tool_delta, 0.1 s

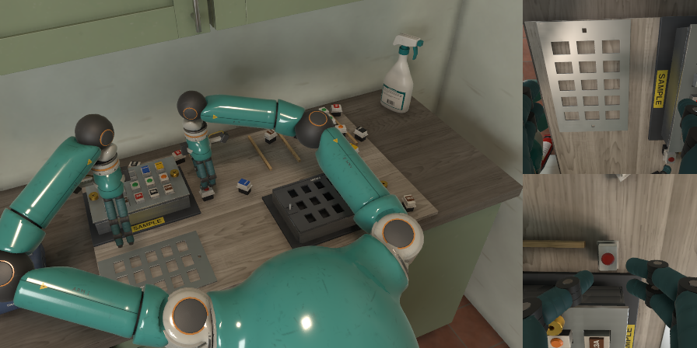R -185 880 984, 0 100 0, 45 0 -89, 31, tips 0 -24 145, 12 23 146, -12 24 147. L -341 788 760, -1 100 0, -31 0 95, 126, tips 0 76 146, 12 -74 147, -12 -74 147. Base. Camera 1880, -2 66 75, 100 3 0

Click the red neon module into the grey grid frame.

R505498520501500504501t500500499i500500500m500500500 L500500500500500500499t500500500i500500500m500500500
